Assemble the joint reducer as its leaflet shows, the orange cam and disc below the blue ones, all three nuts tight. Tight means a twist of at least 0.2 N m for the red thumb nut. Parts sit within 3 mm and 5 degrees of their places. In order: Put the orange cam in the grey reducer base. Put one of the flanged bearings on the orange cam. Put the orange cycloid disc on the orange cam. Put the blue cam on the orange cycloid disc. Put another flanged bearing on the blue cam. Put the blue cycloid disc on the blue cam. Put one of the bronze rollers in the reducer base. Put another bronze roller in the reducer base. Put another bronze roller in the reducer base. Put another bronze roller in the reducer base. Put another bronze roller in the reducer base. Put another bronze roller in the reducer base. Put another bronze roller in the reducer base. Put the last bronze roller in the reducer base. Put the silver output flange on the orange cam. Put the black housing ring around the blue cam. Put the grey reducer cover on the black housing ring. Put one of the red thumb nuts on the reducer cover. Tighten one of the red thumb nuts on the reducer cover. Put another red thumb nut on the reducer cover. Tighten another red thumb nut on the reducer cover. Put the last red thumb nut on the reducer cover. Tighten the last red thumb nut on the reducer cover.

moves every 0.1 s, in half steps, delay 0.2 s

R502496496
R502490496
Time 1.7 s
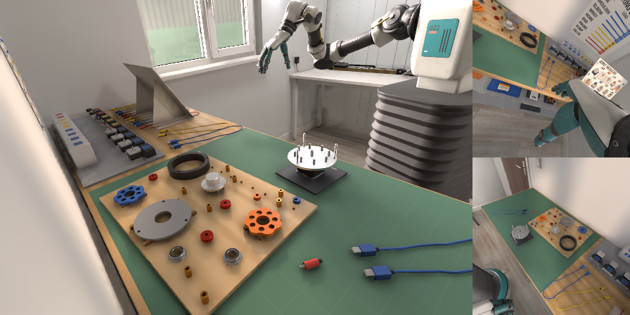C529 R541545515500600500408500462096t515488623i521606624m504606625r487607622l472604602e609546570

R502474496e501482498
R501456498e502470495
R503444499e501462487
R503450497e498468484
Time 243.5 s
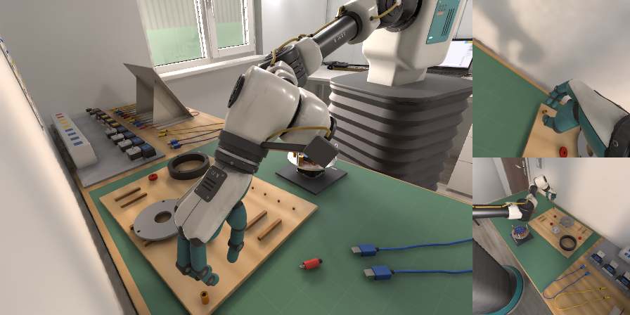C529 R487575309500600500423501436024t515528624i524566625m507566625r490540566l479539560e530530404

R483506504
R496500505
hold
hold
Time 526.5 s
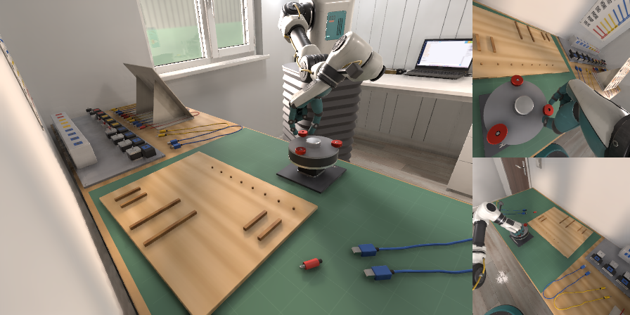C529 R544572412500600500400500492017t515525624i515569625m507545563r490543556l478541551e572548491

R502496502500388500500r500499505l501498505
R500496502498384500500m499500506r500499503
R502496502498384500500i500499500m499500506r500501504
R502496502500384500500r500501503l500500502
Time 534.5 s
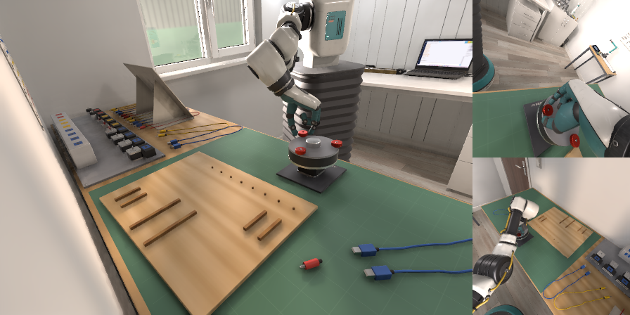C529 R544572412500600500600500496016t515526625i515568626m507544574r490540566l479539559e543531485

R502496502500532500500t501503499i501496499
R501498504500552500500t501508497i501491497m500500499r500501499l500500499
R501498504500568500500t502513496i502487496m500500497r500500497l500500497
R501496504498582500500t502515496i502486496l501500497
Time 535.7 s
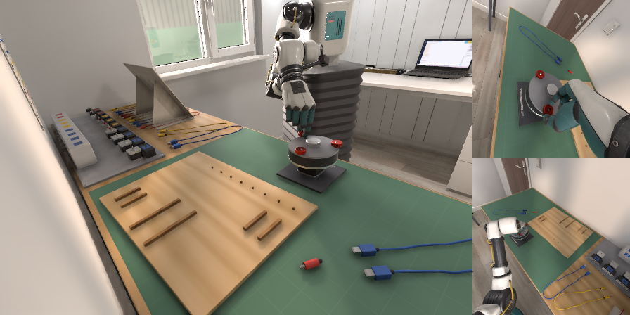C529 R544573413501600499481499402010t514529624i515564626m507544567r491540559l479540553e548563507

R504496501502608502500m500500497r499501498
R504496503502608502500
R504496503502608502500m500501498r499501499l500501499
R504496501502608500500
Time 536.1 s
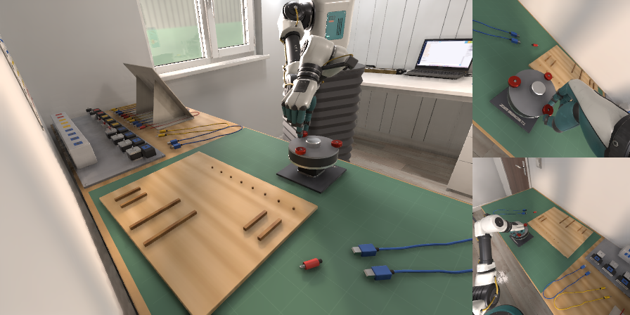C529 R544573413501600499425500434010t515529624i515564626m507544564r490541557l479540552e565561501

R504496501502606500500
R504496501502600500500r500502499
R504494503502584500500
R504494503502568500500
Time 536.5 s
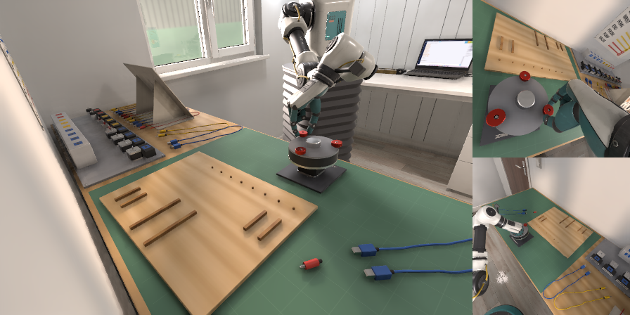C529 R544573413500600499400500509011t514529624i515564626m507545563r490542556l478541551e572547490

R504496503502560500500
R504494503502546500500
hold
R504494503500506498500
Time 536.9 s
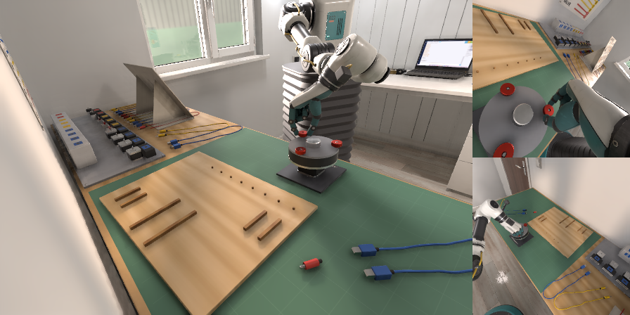C529 R544573412499600499410500545011t514529624i515564626m507545563r490543556l478541551e574530482

hold
hold
R504494503502494500500t503509498i501490497
R504494503502484500500t501503499i500497499
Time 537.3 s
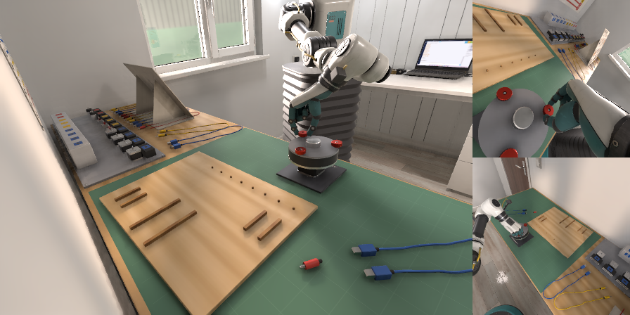C529 R544573412500600499411500545011t514529624i515564626m507545563r490543556l478541551e573529482

R504496503502464498500t500499500i500501500
R504496503500442498500t500497500i500503500
R504496503500422500500t500495500i500505500m500500501
R503496505500410500500t500495500m500501503r500499502l501498503
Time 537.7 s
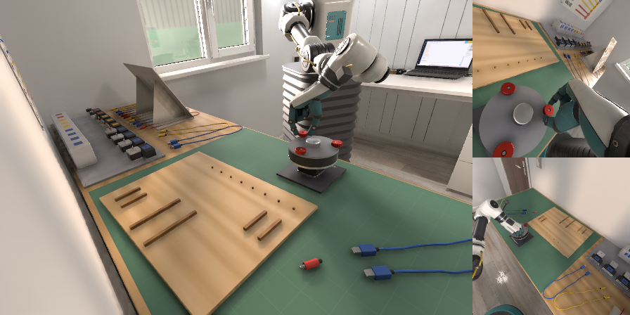C529 R544573412500600499401500517015t514527624i515567626m507545563r490543556l478541551e573539486

R503494505500400500500t501498500m500498507r500498506l500498505
R501494504500392502500i500500499m499498507r500499504l500499504
R501496504500386502500m499498507r500497504l500500502
R500496502500386500500i500499500m500500505r500498504l501500502
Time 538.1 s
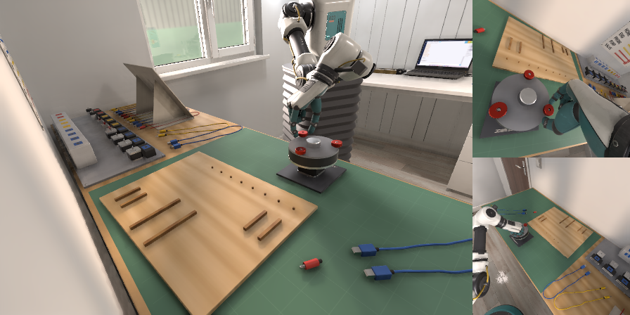C529 R544573413500600500410500455019t515524624i515570626m507544569r490541560l478539555e569557498

R502496502500386500500m500500502
R502496502500384500500m500500502
R502496502500382500500m500500501r500501502l500500502
R502494500500384498500
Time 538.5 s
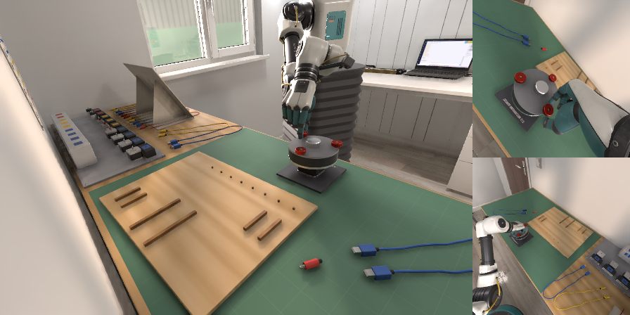C529 R544573413499600500471500404018t515524624i515570626m506543573r490539564l479539557e554564506

R502494502500386498500l500500502
R502494502500384498500
R502494502501386496500
R502494500501390496500
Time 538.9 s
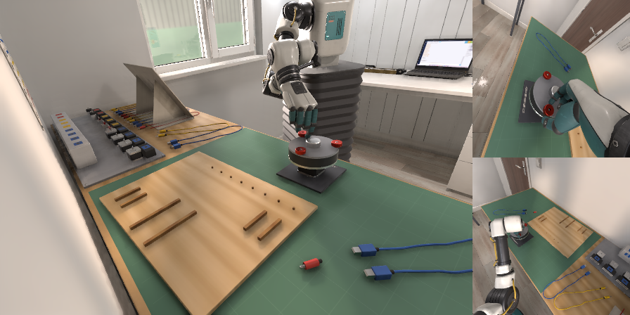C529 R544573413498600500550501413018t515524624i515570626m507543574r490540566l478539559e537557505

R500494500500402498500
R502494502500420498500
R501494504500434498500
R501494504500440500500
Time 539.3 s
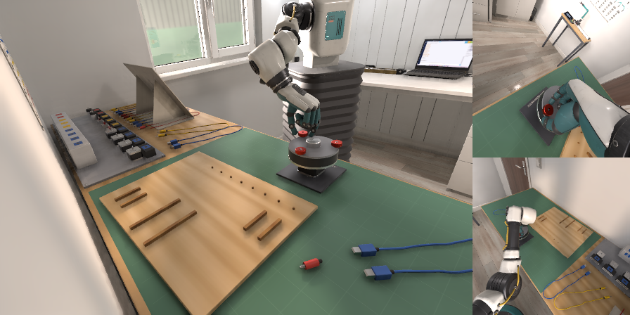C529 R544573412500600500596500471018t515524624i515570626m507543574r490540566l478539559e538543493

R503494505500454500500
R505494505500476500500
R501494504
hold
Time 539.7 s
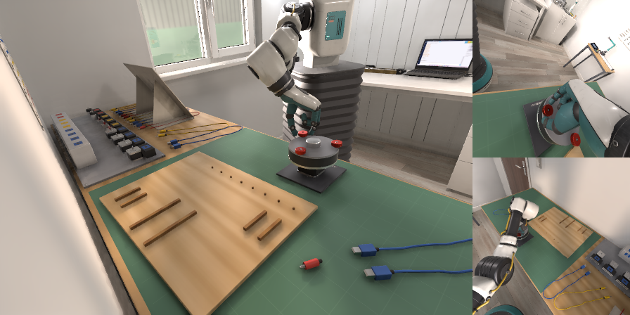C529 R544573412500600500600500496018t515524624i515570626m507543574r490540566l478539559e543531485

R501496504500500500500
hold
R504496503
hold
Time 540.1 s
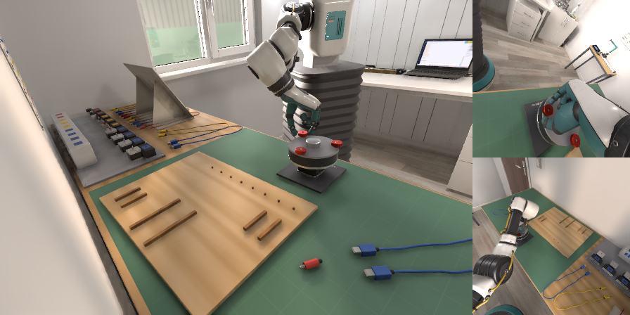C529 R544573413500600500600500497018t515524624i515570626m507543574r490540566l478539559e543531485

hold
R501496504500502500500t500505500i500494500
R501496504500506500500
R501498504500518502500t500505500i500493500
R501498504500532502500t500502500i500497499
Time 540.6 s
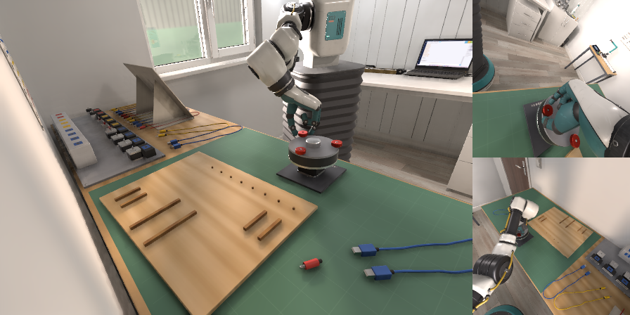C529 R544572412500600500600500495013t515527624i515566626m507543574r490540566l478539559e543531485

R501498504500552500500t501504499i501493498
R501496504500568500500t502510498i502489497m500500497r500500497l501500498
R501496504498582500500t502513496i502486496
R501496504498594500500t503513496m500500497r500500497l501500497
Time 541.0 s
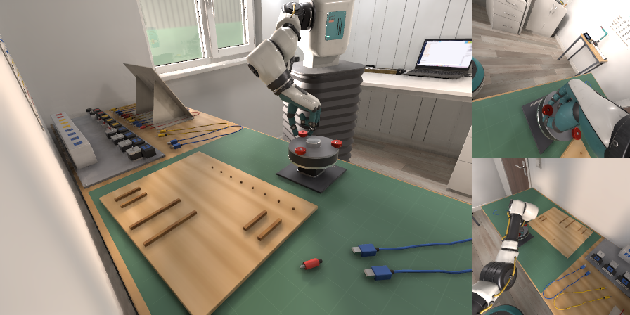C529 R544573412499600500595501468011t514528624i515564626m507543574r490540566l478539559e538544493

R501496504498602500500t503513497i502486496m500500497r500500497l501500497
R504496503500606500500m500500497
R504496503500608500500m500500497r500500497l500500498
R504496503500608500500m500500497r500500497l500500498
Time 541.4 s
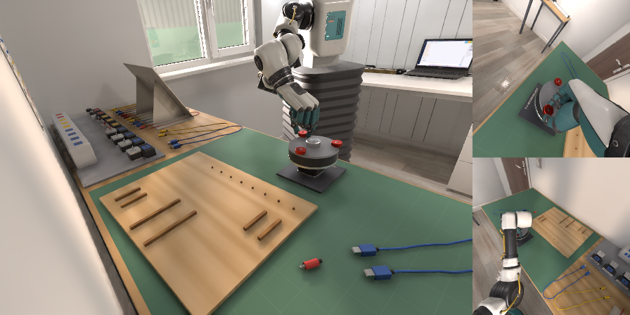C529 R544573413499600500547500412010t514529624i515564626m507543569r490540561l479539555e537557505

R504496503500608500500
R504496503500610500500m500500497r500501497l500501498
R504496503500608502500
R504496503502608502500
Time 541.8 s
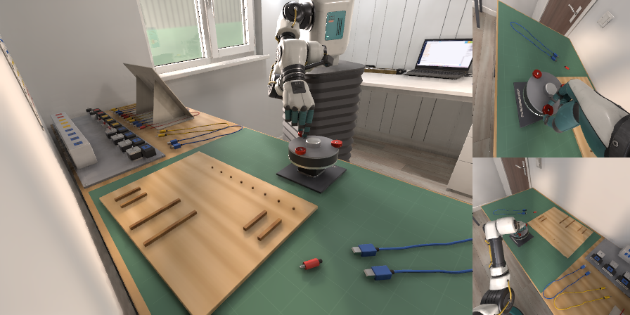C529 R544573413501600500482500402010t514529624i516564626m507544566r490540559l479539553e552564506

R504496503502608502500m500501498r500501499l500501499
R504496503502608500500
R504496503502606500500
R504496501502606500500m500501499r499501499l500501499
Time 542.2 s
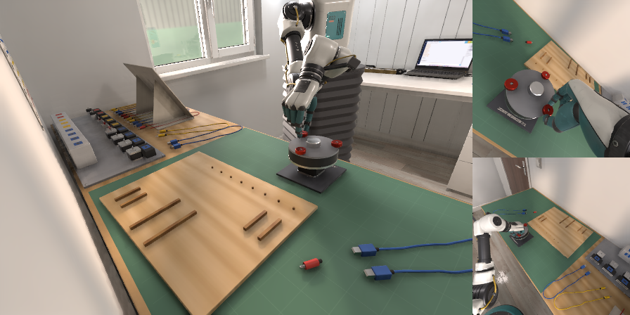C529 R544573413501600499419500442010t514529624i516564626m507544564r490541557l478541552e568558499

R504496501502600502500
R504494503502582500500
R504494503502568500500t505513496r500501500
R504496503502562498500
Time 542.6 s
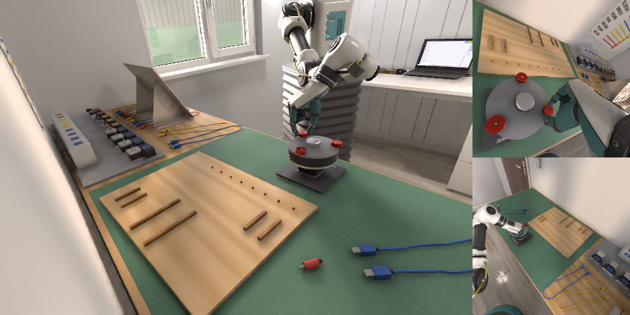C529 R544573412500600499400500509011t513529624i516563626m507545562r490542556l478542551e573543488

R505494503502544500500
R504494503502522500500
hold
R504494503500500498500
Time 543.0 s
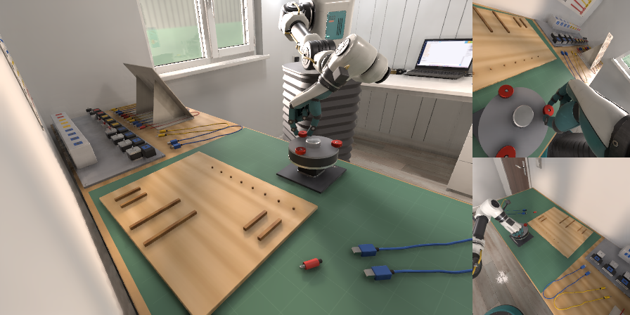C529 R544573413499600499410499544011t514529624i516564626m507545562r490543556l478542551e574529482

hold
hold
R504494503500494498500t503509498i501490497
R504494503500484500500t501503499i500497499
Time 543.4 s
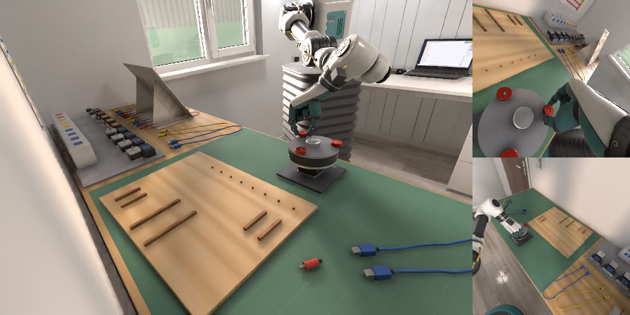C529 R544573413499600499411500545011t514529624i515564626m507545562r490543556l478542551e574529482

R504496503502464500500t500499500i500501500
R504496503502442500500t500497500i500503500
R504496503500422500500t500495500i501504500
R503496505500410500500
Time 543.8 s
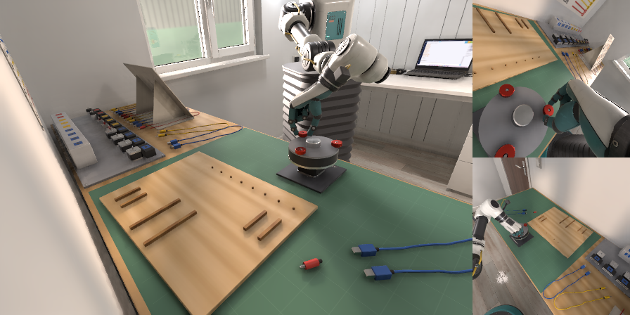C529 R544573412500600500404500529013t515528624i515566626m507545562r490543556l478542551e573539486

R503496505500400500500t500499500i500503500m500499502r500499501l500499501
R501496504500392500500m500499505r500497503
R502496502500386500500m500499506r500498506l500499504
R500494502500386502500i500500499m500500506r500499504l501497505
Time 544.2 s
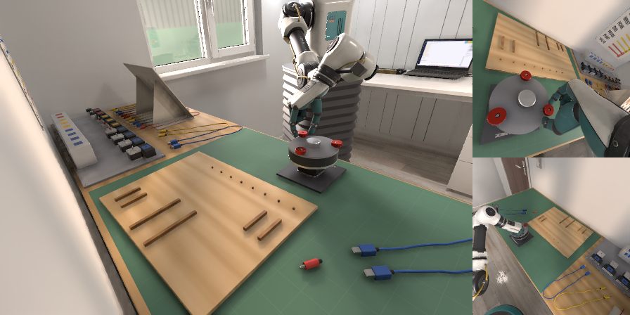C529 R544573413500600500406500465018t515524624i516570626m507545563r490542557l478542551e569557498

R500494502500384502500m499500506r500500503l501498506
R502496502500384500500i500499500m499500505r500500502
R502496502500384498500m500499503r500500502l500501503
R502496502500384498500m500500502r500500502l500500502
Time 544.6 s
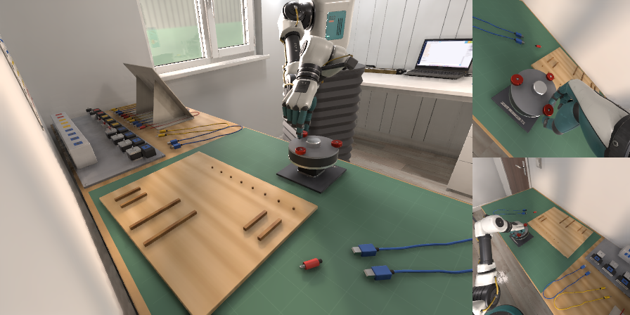C529 R544573413499600500462500408017t515525624i515570625m506544571r490540562l478539557e554564506

R502494502500384498500r500500502
R502494502500384498500r500500502
R502494502500388498500r500500502
R502494500501392496500
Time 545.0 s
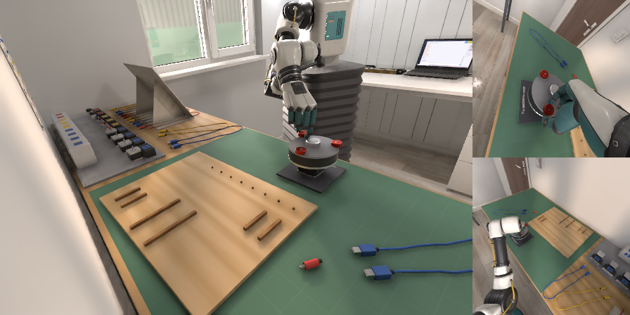C529 R544573413498600500550501414017t515525624i515569626m506544574r490540565l478539560e537557505

R502494500501402496500
R502494502500418498500
R501494504500432500500
R501494504500440500500
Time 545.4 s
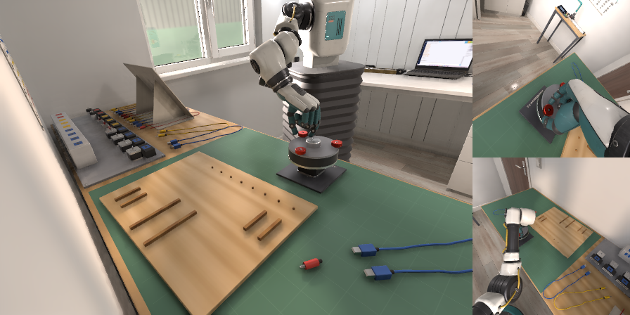C529 R544573412500600500594500465017t515525624i515569626m506544574r490540566l478539560e538543493

R503494505500454500500
R503494505500476500500
hold
hold
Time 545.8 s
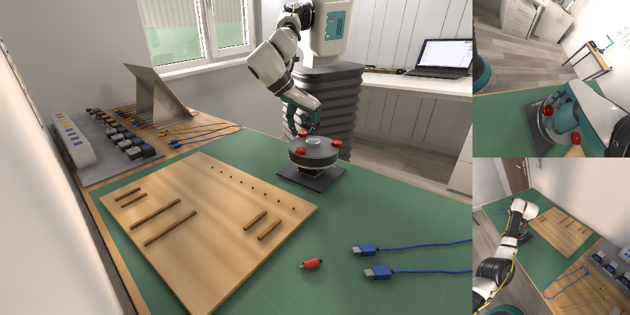C529 R544573412500600500600500497017t515525624i515569626m506544574r490540566l478539560e543531485

hold
R504496503500502500500t501504500i500494500
R504498503500506500500
R501498504500518500500t500504500i500494500
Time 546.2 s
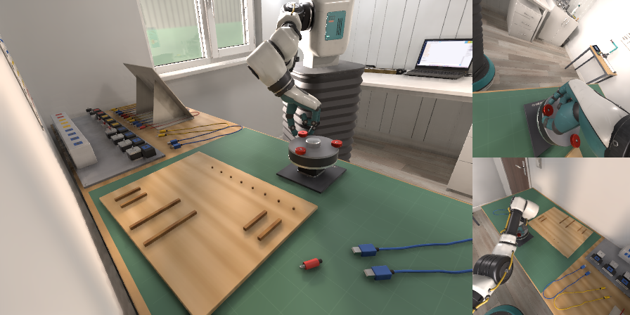C529 R544573412500600500600500497016t515525624i515568626m506544574r490540566l478539560e543531485

R501496504500532502500t500499500i500494500
R501496504500552500500t500503499i500494498
R501496504500568500500t502509498i501490497m500500497r500500498l501501498
R499498504500580500500t502514496i502487495r500500497
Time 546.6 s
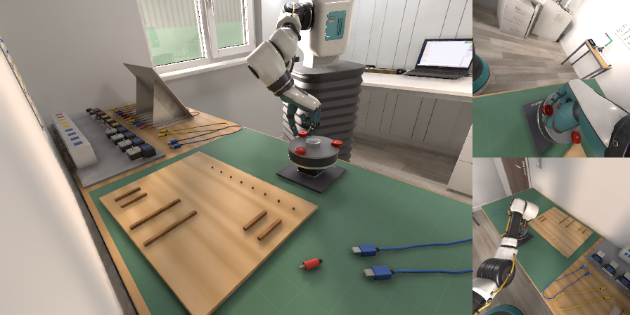C529 R544573412499600500598501481013t514526624i515564626m506544574r490540566l478539560e539540490

R499496504498594500500t502513497m500500497l501501497
R502496502498604500500i502487496m500500497r500500497
R502496502498608500500i502486496m500500497r500500497l500500498
R502496502500610500500m500500497l500500498
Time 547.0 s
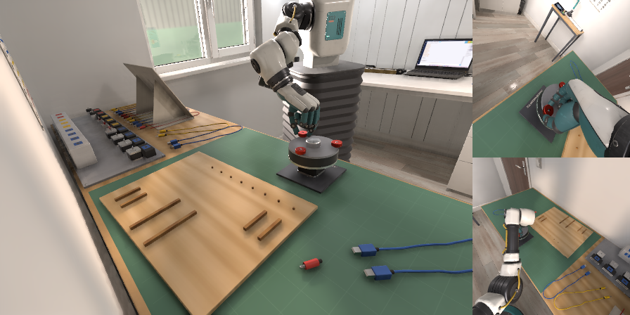C529 R544573413500600500563500423010t514529624i515564625m506544571r490540563l479540557e535554503

R502496502500608500500m500500497r500500497l500500498
R502496502500610502500
R502496502500608502500m500500497r500501497l500501498
R504496503502608502500
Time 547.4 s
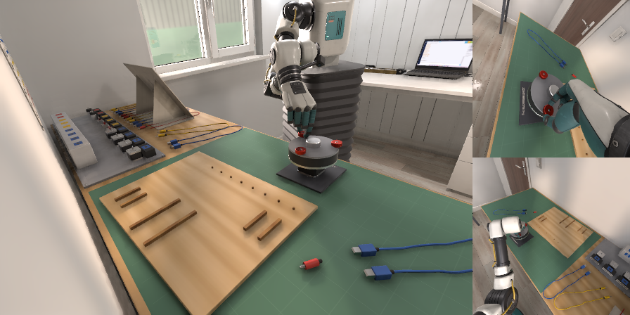C529 R544573412501600500501500400010t514529624i515564626m506544567r490540560l479540554e548563507

R503496505502608502500t503512497m500500497r500501498l500501498
R503496505502608502500
R504496503502608502500
R504496503502608500500m500501499r499501499l500501499
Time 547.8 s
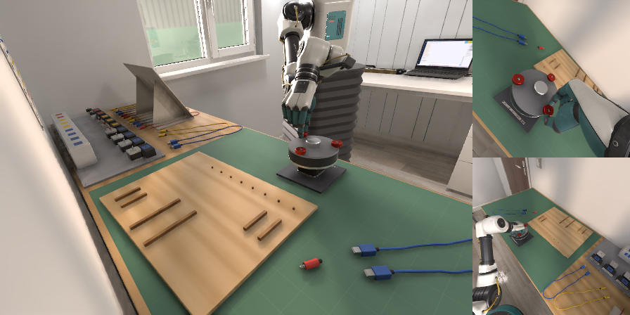C529 R544573413501600499425500434010t515529624i515564626m506544564r490541557l478541552e565561501

R504496503502606500500
R504496503502598500500
R504494503502582502500r500502499
R504494503502568500500
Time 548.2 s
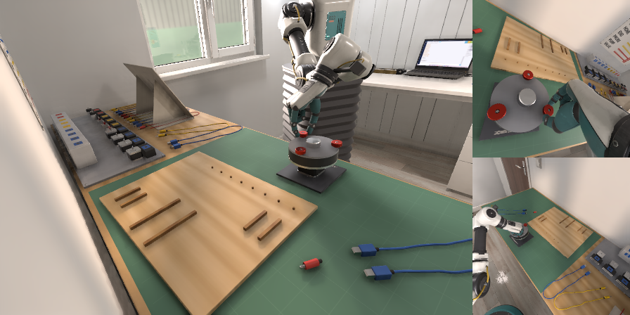C529 R544573412500600499400500502011t515529624i515563626m506545563r490542556l478542551e572546490

R504496503500560500500
R504494503500544500500
R504494503500522500500
hold
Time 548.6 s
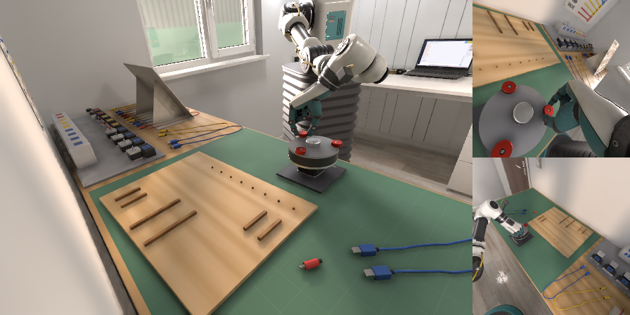C529 R544573413499600500410500543011t515529624i515564626m507545563r490543556l478542551e574530482

hold
Rt502511497i502487496
R504494503500494500500t501505499i501494498
R504496503500484500500t500499500i500501500
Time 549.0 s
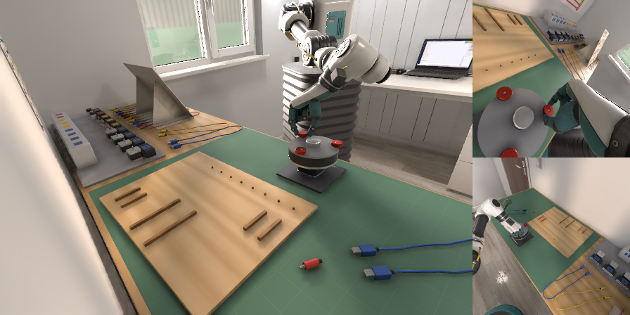C529 R544573413500600500411500545011t515529624i515564626m506545563r490543556l478542551e574528481

R504496503500464500500t500498500i500502500
R503496505500442500500t500495500i500503500
R501496504500422500500
R501496504500410500500t500499500
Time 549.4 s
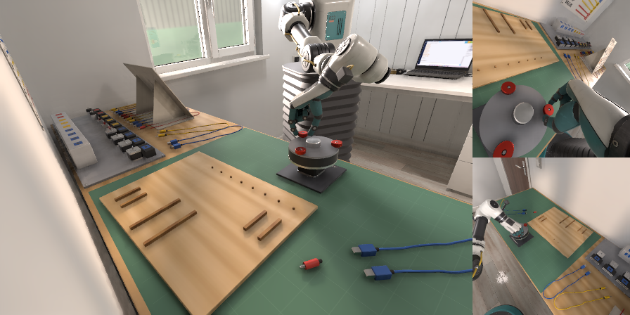C529 R544573413500600500401500516016t515526624i515568626m506545563r490543556l478542551e573539486

R500496502500400500500
R500498502500392500500t500501500i500502500m500499504r500498504l501498502
R500498502500386500500t500499500i500501500m500499507r500499504l500499503
R501496504498384500500m500498507r500497505l501498506
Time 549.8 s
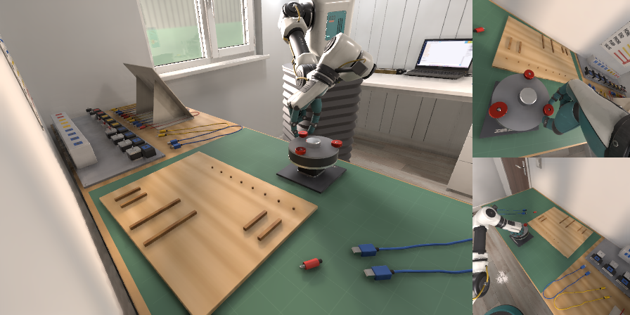C529 R544573412500600500410500456017t515525624i515569626m506545563r490543556l478542551e569556497

R502494502498384500500m500500503r500499505
R502496502500384500500m500500502r500499505l500500503
R502496502500384500500m500500502r500500504l500500502
R502496502500384500500m500500502
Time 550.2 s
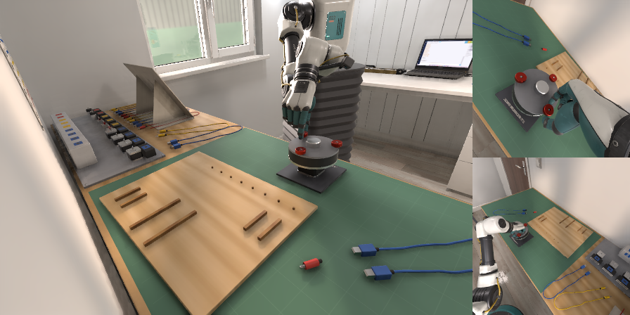C529 R544573413499600500471500404017t515524624i515570626m507544570r490541563l479540557e554563505

R502494502500384498500m500500502r500500502l501499502
R502494502500384498500m500500502
R500494502501386496500m500500502
R500494502501390496500m500500502
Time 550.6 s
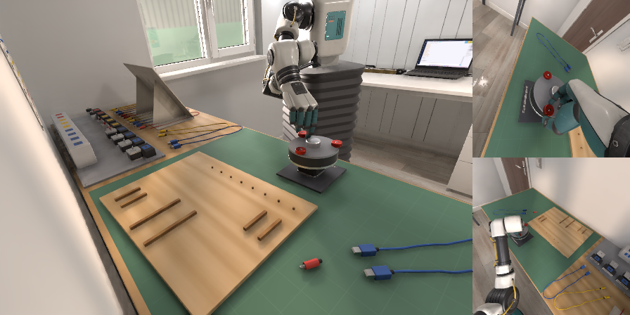C529 R544573413498600500550501414017t515524624i515570626m507543572r490540566l479539559e537557505

R500494502500402498500
R502494502500420498500
R504494503500434498500
R502494502500440500500
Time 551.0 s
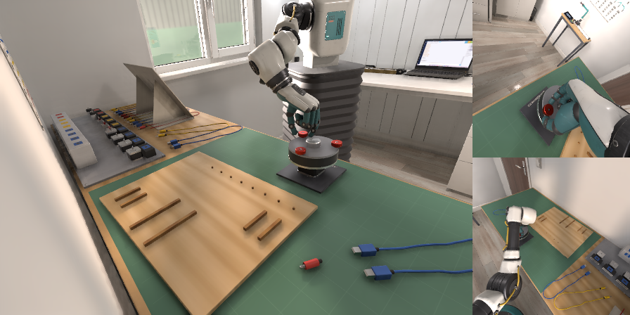C529 R544573412499600500594500465017t515524624i515570626m507543574r490540566l479539560e538543493

R503494505500452500500
hold
hold
hold
